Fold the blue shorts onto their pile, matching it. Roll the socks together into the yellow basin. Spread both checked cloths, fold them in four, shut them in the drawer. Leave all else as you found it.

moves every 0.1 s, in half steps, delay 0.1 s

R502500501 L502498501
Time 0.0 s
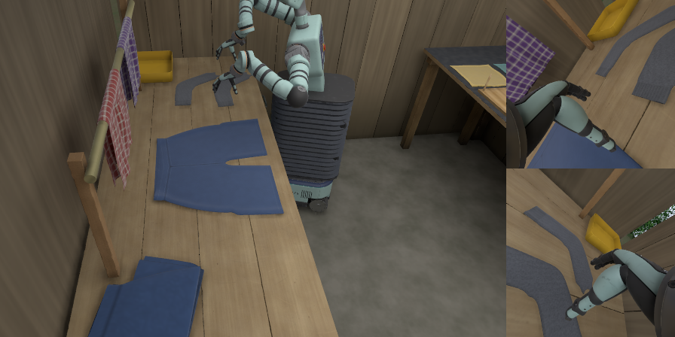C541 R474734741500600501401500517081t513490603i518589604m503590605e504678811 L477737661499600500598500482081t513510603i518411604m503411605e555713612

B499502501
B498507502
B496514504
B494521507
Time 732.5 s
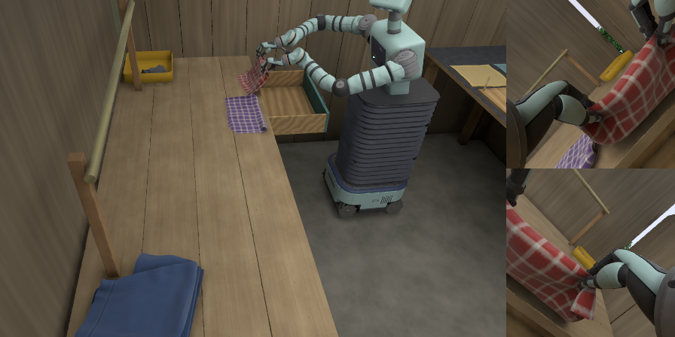C541 R518741767448585492416448487000t514535606i518545606m503539606e607713831 L524741726448586501586552498000t513469606i518457606m503457606e615732669

R515456476501500494500e487468491 L514456478499500493500
R517460473501500494500 L519460474499500493500
R516472470501500494500 L518472471501500494500
R517484466501500494500 L516484468500500496500
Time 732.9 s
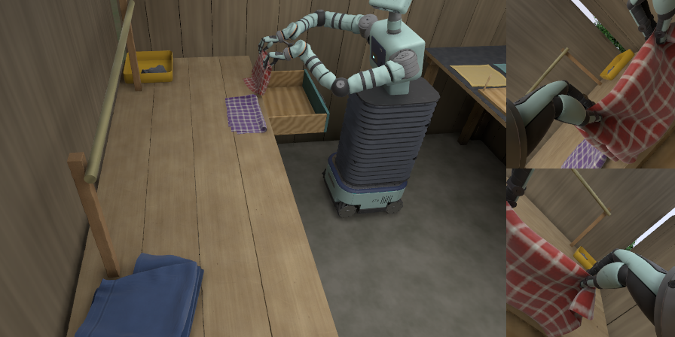C541 R521732762453588493413453487000t514535606i518545606m503539606e605707829 L527732721453588501588547498000t513469606i518457606m503457606e614730665

R515500460501500494500 L514500462500500496500e506504469
R514510458 L514510458500500496500
R514518458502500496500 L514520458500500496500
R512522461500500496500 L513524459
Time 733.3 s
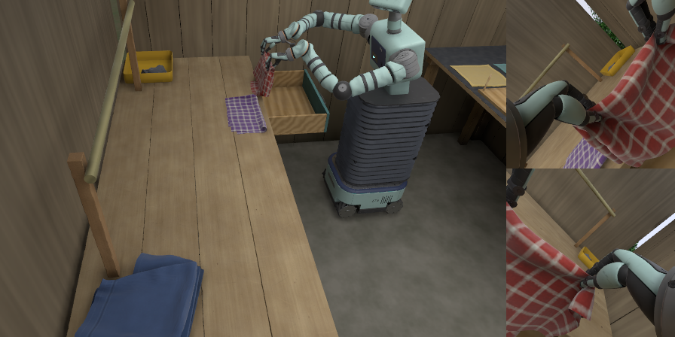C541 R524733753456590494411456487000t514535606i518545606m503539606e602709823 L530733712456590502590544498000t513469606i518457606m503457606e616733658

R509524466 L509526466499500497500
R506528473 L506528473
R504534477 L502532476
R503538479 L502538480
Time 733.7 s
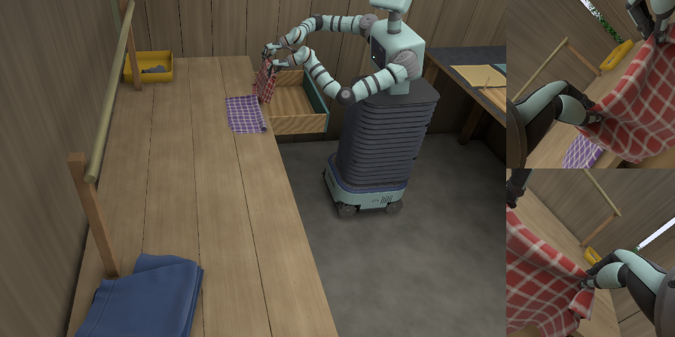C541 R525739746458590494410457487000t514535606i518545606m503539606e600713818 L531739705457590501590543498000t513469606i518457606m503457606e619737653

R499542481 L499542481
R496544486 L497544485
R496536491 L497536489
R497526496e498508492 L498526495e504502493
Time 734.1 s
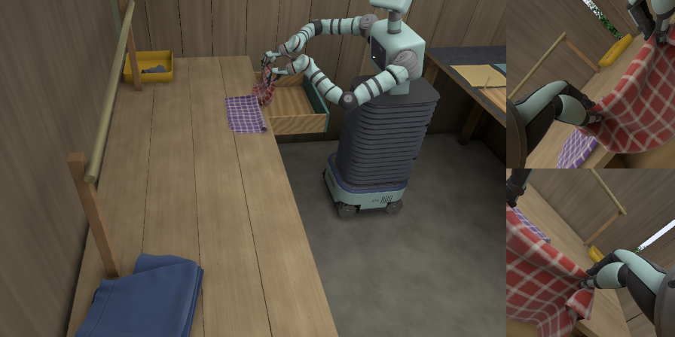C541 R524748743458591494410457487000t514535606i518545606m503539606e599719815 L531748702457590501590543497000t513469606i518457606m503457606e622741650

R502514496 L501512498
hold
hold
hold
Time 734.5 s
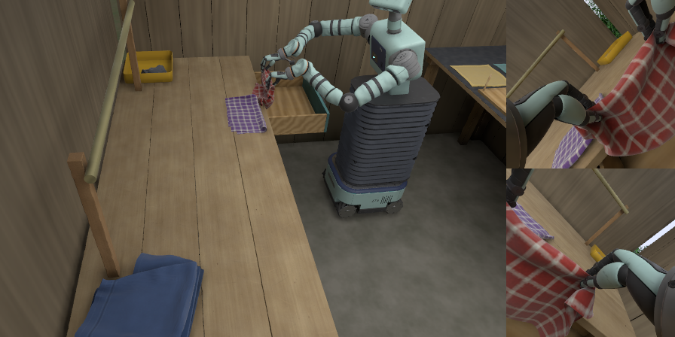C541 R524751742458590494411457487000t514535606i518545606m503539606e599719814 L530751701457590501590543497000t513469606i518457606m503457606e622740650

hold
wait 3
R505494503 L505494503
R511488506501500498500 L511490504499500497500
R518484508502500496500 L518484508
